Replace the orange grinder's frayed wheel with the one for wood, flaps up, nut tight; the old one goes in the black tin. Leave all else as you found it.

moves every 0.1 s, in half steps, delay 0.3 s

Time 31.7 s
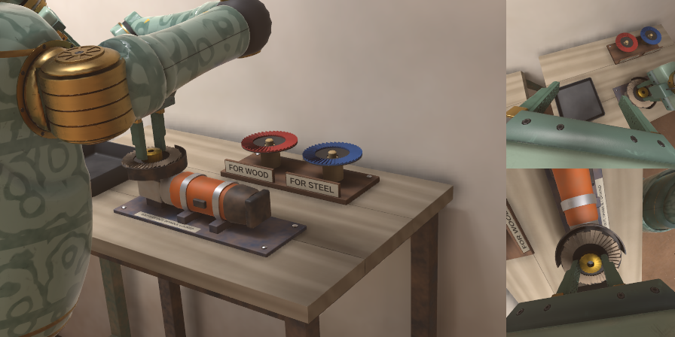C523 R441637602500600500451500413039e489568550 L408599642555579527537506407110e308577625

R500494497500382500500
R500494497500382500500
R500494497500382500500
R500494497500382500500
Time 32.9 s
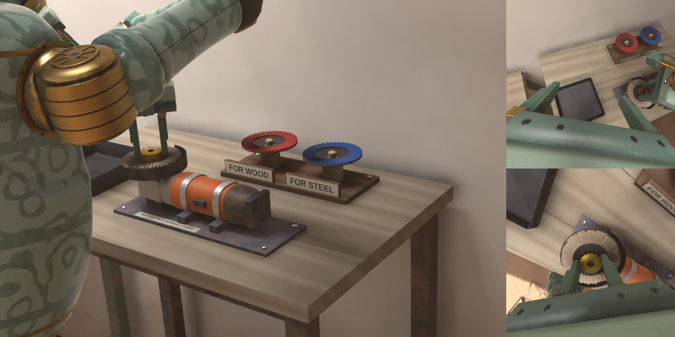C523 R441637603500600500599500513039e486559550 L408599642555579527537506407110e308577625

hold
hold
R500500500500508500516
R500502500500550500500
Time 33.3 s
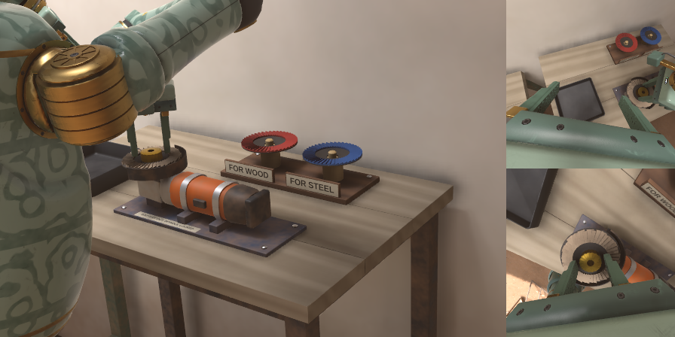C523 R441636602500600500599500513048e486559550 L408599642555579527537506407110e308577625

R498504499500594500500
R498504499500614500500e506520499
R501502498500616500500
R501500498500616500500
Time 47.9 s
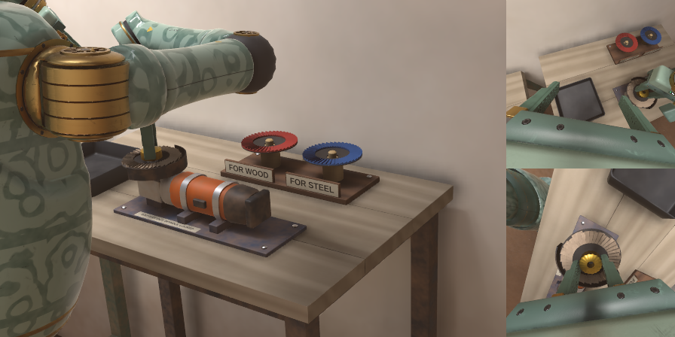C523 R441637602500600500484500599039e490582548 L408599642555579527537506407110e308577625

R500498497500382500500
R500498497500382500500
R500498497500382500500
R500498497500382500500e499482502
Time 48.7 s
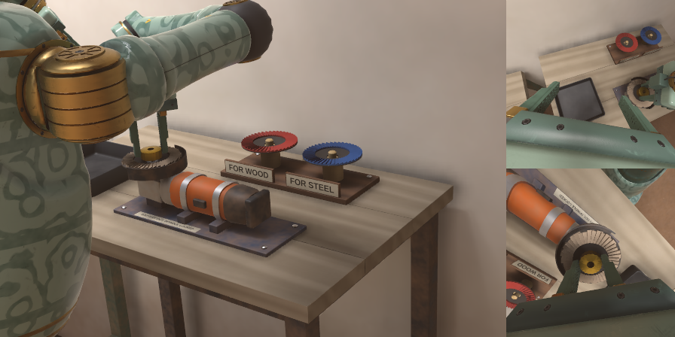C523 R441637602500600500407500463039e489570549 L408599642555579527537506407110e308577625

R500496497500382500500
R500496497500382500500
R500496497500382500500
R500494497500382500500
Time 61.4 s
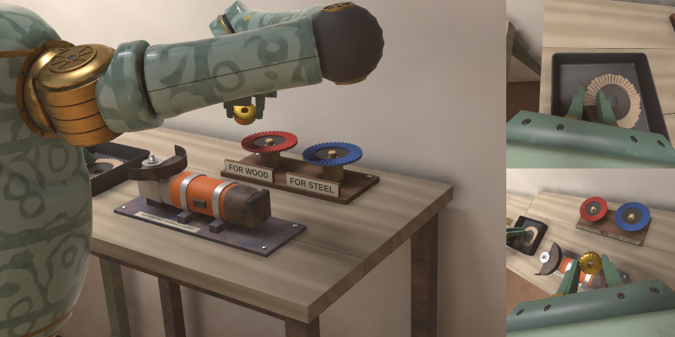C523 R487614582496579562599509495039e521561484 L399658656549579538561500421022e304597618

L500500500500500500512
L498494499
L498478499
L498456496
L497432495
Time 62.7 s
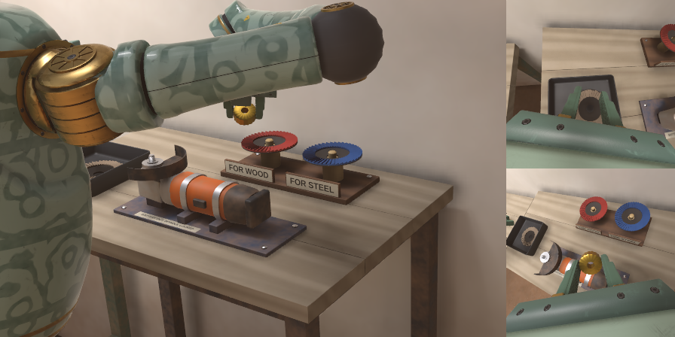C523 R487614582496579562599509494039e521561484 L411635653550579536559500419034e311592624

L600484489501506498500
L600490489500506500500
L600494489500506500500
L601500490501506498500
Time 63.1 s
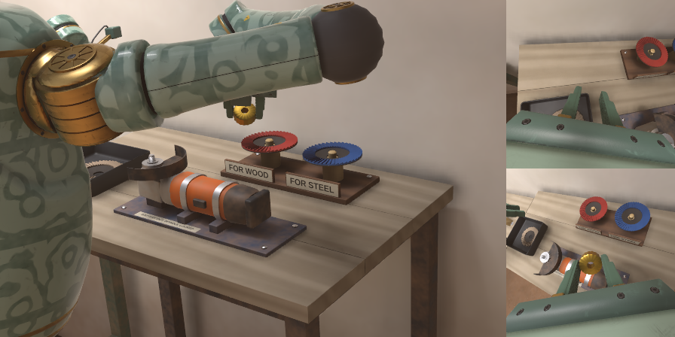C523 R487614582496579562599509494039e521561484 L432629651551579534555500416034e332594630

L599506490501508498500
L599510490501508498500
L599514490501506498500e590486481
L594520492501504498500e587484476
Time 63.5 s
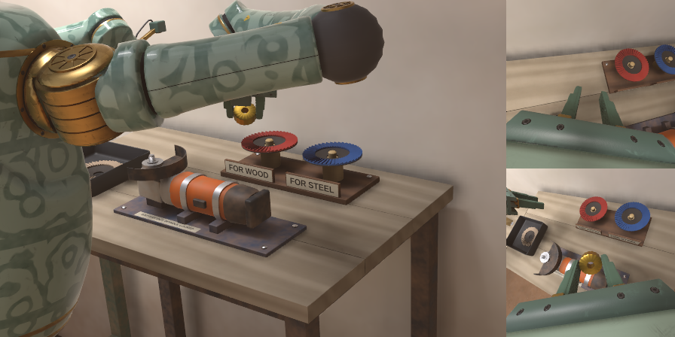C523 R487614582496579562599509494039e521561484 L455628648553579531551500414034e354595630

L583526496501504498500
L557534503
L528534507
L509522505
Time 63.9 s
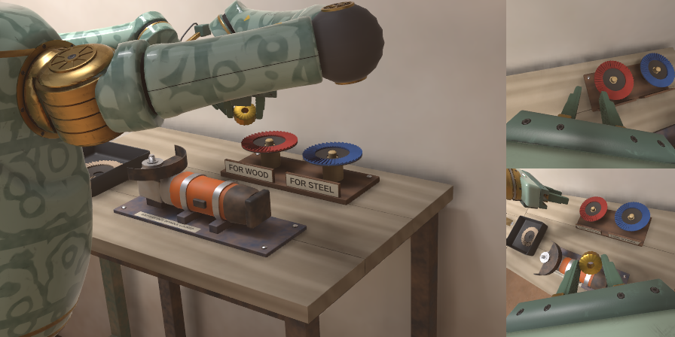C523 R487614582496579562599509494039e521561484 L477632646554579529547500412034e375593625

L500508503
hold
hold
L509510505
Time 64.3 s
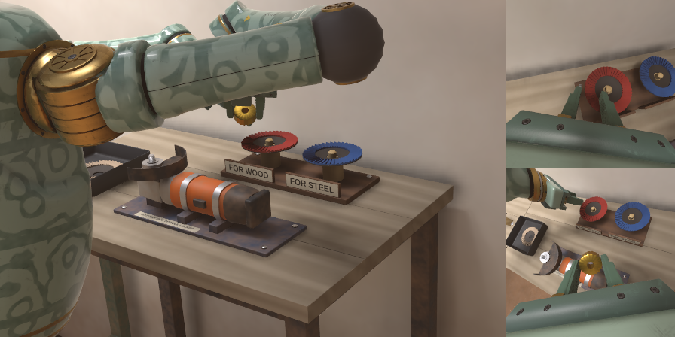C523 R487614582496579562599509495039e521561484 L485638646555579528545500411034e383595620

L521518509
L526524509
L525524510
L518522510
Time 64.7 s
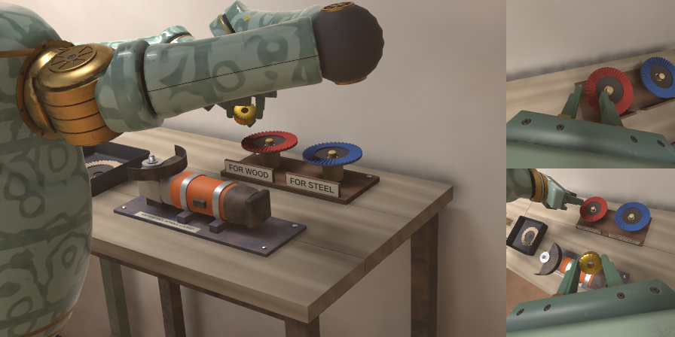C523 R487614582496579562599509494039e521561484 L486639647555579528546500411034e384595619

L512520507
L506512502
hold
hold
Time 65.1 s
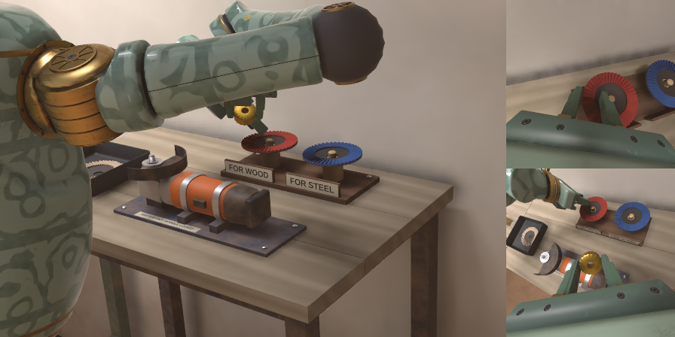C523 R487614582496579562599509494039e521561484 L492645649555579528546500411034e392596614

L498498499500500500466
hold
L500498500
hold
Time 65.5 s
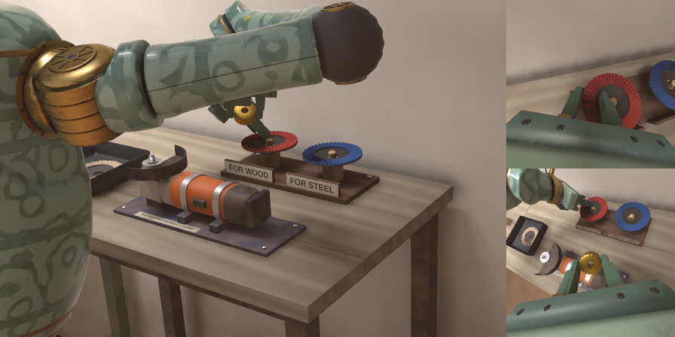C523 R487614582496579562599509495039e521561484 L493646650555579528546500411034e393597613

hold
hold
L498480499
L498460499
L493442496500502500500
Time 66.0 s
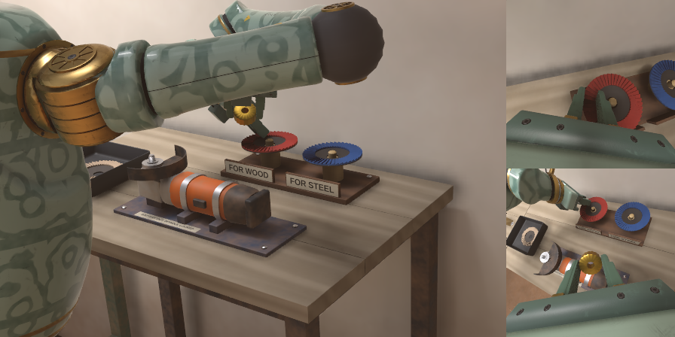C523 R487614582496579562599509495039e521561484 L493646650555579528546500411022e393597612

L485438490498502499500
L463448475496506499500
L439464461494508501500
L427478453493510499500
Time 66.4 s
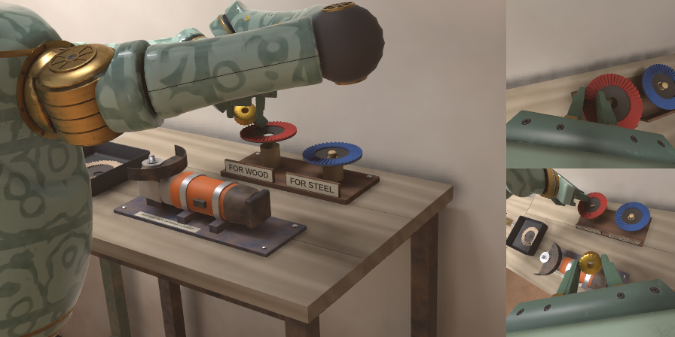C523 R487614582496579562599509495039e521561484 L492639649555579528545500411022e392593615

L423486449493512496500
L421488448494512498500
L422488447493512499500
L422488447493512499500
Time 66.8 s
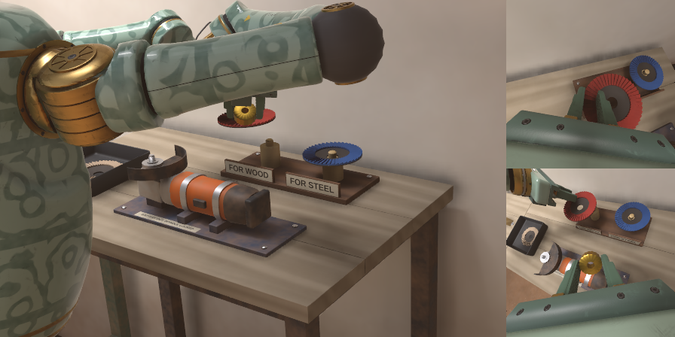C523 R487614582496579562599509495039e521561484 L480630642557579523540497409022e377592625

L421490448493510499500
L424494451494510498500
L428498452494510498500
L435506457
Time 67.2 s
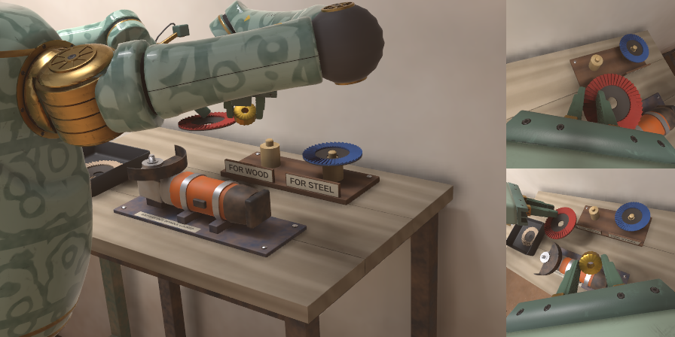C523 R487614582496579562599509495039e521561484 L463628631560579515532493406022e358593630

L442516463497502500500
L454520470498502499500
L465518476
L480510486
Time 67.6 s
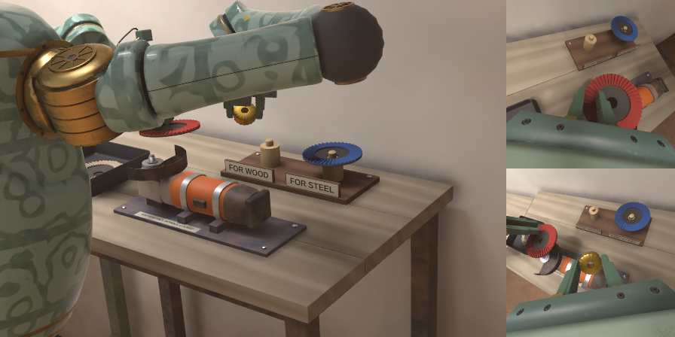C523 R487614582496579562599509495039e521561484 L447627621562578509527490404022e343594631

hold
hold
hold
L502506491
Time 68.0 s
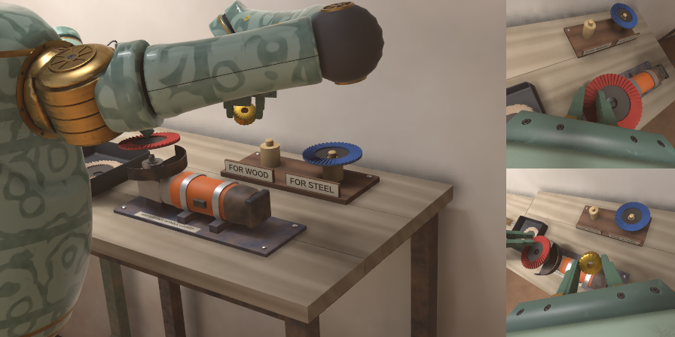C523 R487614582496579562599509495039e521561484 L439631617562578508526489404022e335597630

L503514484
L503518487
L501518493
L500518497
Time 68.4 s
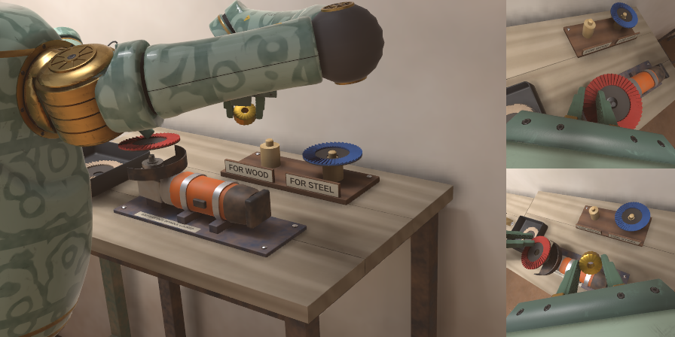C523 R487614582496579562599509495039e521561484 L440632616562578508526489404022e336597629

L498516499
L500510497
L501502496
L499498494499500502500
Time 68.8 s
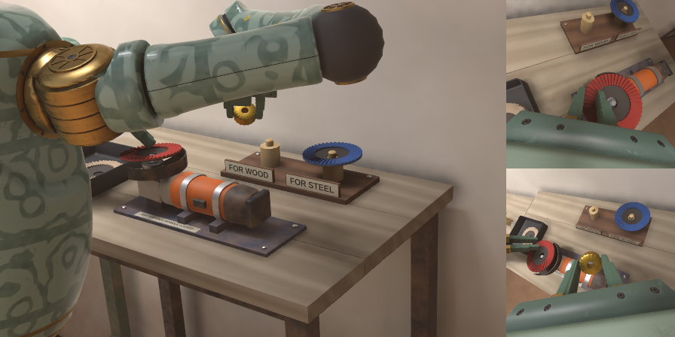C523 R487614582496579562599509495039e521561484 L440636614562578508526489404022e336600629

L499500494
L501500496
L500500497500500500512
hold
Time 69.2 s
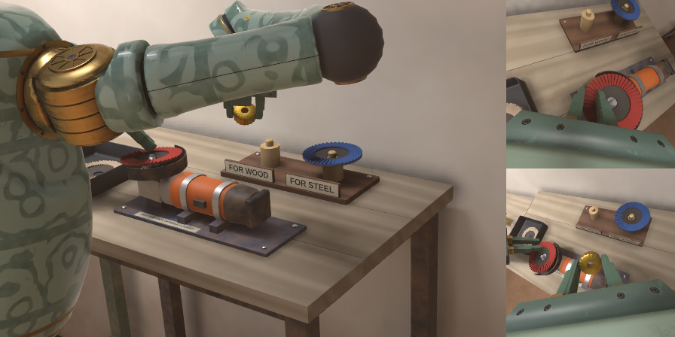C523 R487614582496579562599509495039e521561484 L440637614562578507526489404022e336600628

hold
hold
L500498500
L500494500
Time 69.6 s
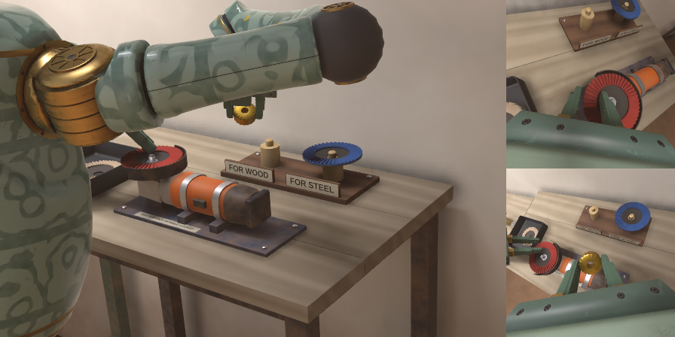C523 R487614582496579562599509495039e521561484 L440638613561579507526489404034e337600628

L500492500
L500494500
hold
L498498499
hold
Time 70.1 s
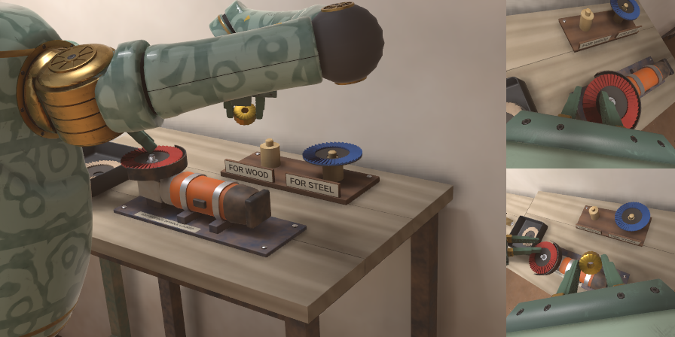C523 R487614582496579562599509495039e521561484 L440637613561579507526489404034e337600629

R497500500498500499500 L498496499
R485504506493500499500 L494482498506500499500
R466508513487500500500 L484466500512500502540
R444512524478500498500 L469452513515498504540
R428516531471500497500 L454444527513494506531
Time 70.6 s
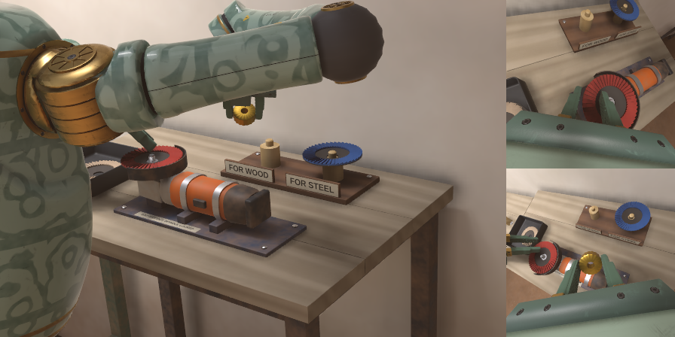C523 R486614582497579561599509494039e521561484 L440636613562578508526489404034e337600629

R417520535466500498500 L442452543507490504500
R414520536466500498500 L433462556502488501500
R414518536466498498500 L429468561500488500500
R414518536466500498500 L429468561500488500500
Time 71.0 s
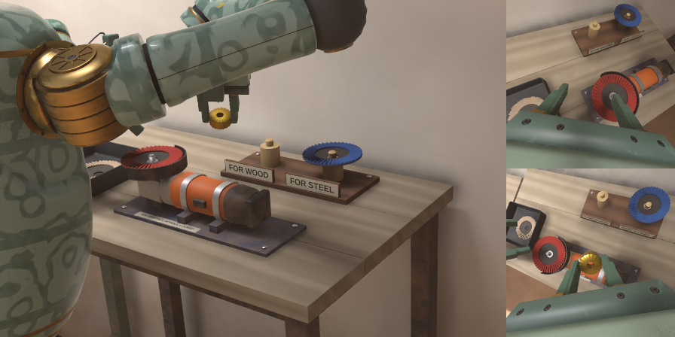C523 R473618588497589545600506493039e519556503 L432625617559579517529500404080e333593630

R414520536466500498500 L433470559500488500500
R418520534468498497500 L439472556500488500500
R432526527474488497500 L450476545500490500500
R452534518481478498500 L465484531500492500500
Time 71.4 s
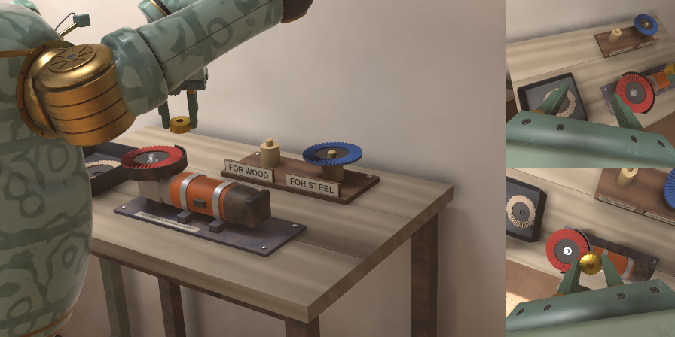C523 R452623598499599515600502491039e500552537 L416617633557579523539500408080e313585626

R475534508490474500500 L483492514
R493530502497474500500 L497496503
R501518498502484501500
hold
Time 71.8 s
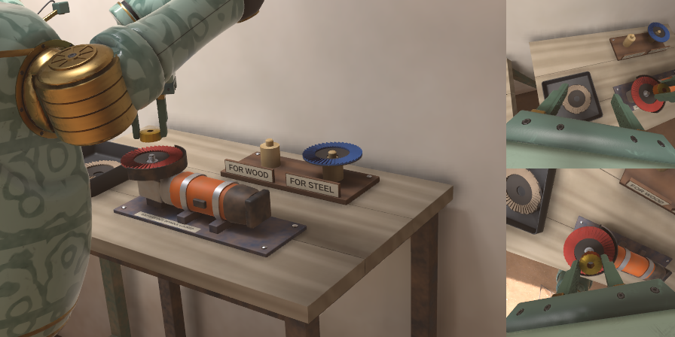C523 R441630602500600500600500505039e487556549 L407614640556579527544499410080e305582623

hold
hold
R500508500
R500518500
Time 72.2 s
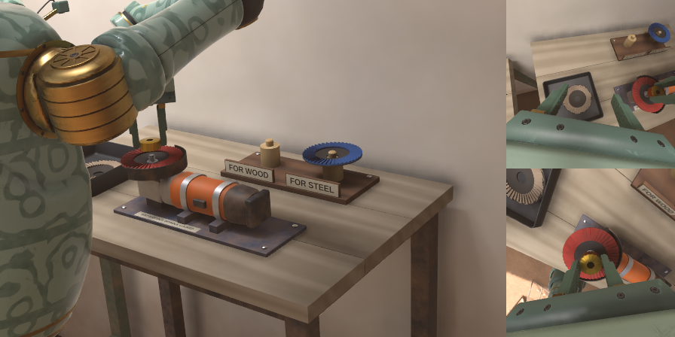C523 R441633602499600500599501512039e487557549 L408614640555579527544499410080e306582623

R498520499
R498514499500506500500
R498508499498546499500
R500504497498590499500
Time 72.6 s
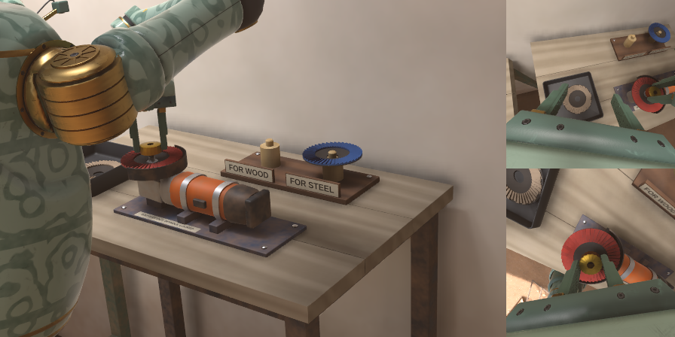C523 R441635602500600500599500512039e487559550 L408614640555579527544499410080e306582623

R500498497500608500500
R500498497500610500500
R500498497500610500500
R500498497500610500500
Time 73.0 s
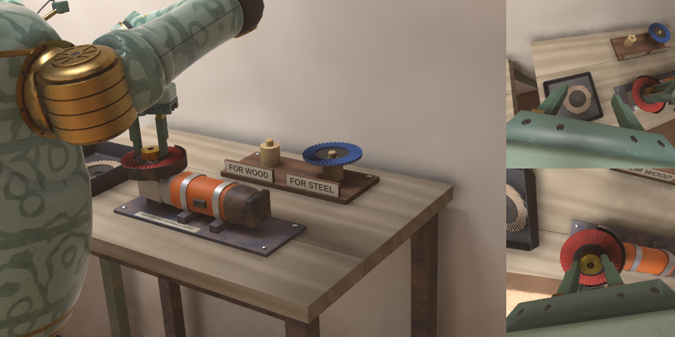C523 R441637603500600500594500467039e487561550 L408614640555579527544499410080e306582623

R500498497500612500500
R500498497500612500500
R500498497500612500500
R500498497500610500500
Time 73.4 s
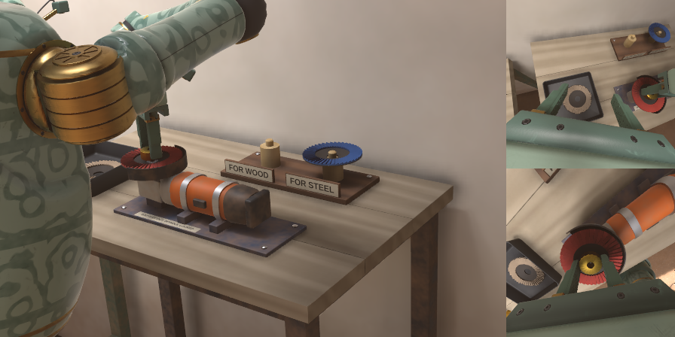C523 R441637603500600500538500408038e488563550 L408614640555579527544499410080e306582623

R500498497500610500500e507522498
R500498497500612500500
R500498497500612500500
R500498497500610500500
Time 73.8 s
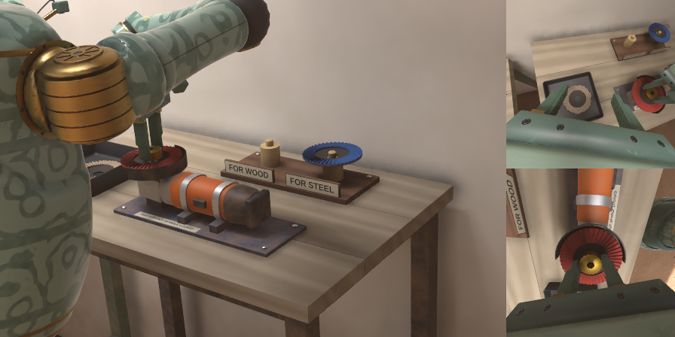C523 R441637602500600500456500410038e489566550 L408614640555579527544499410080e306582623

R500498497500610500500
R500498497500610500500
R500498497500610500500
R500498497500612500500e501528498
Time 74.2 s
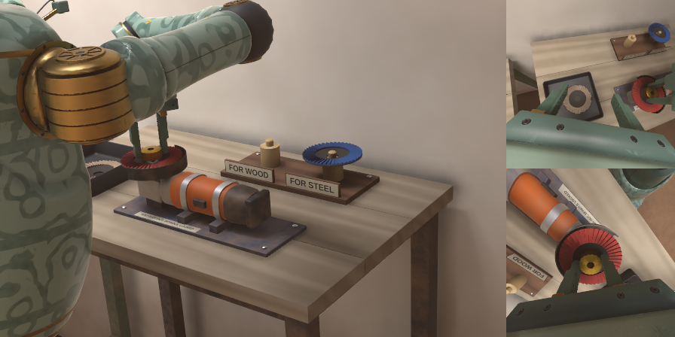C523 R441637602500600500404500474038e490571549 L408614640555579527544499410080e306582623

R500498497500612500500
R500498497500610500500
R500498497500610500500
R500498497500610500500
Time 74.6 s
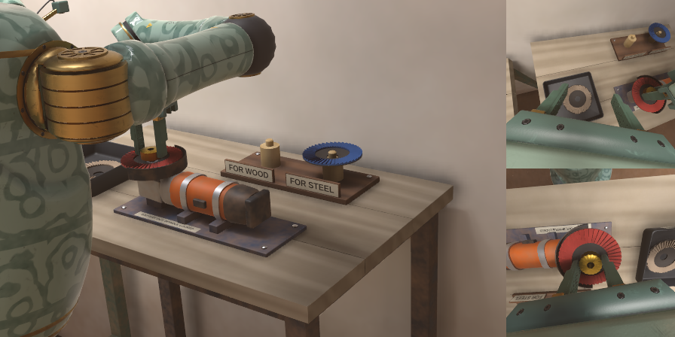C523 R441637602500600500417500555038e490576549 L408614640555579527544499410080e306582623

R500498497500610500500
R500498497500612500500
R500498497500612500500
R500498497500610500500e494536495
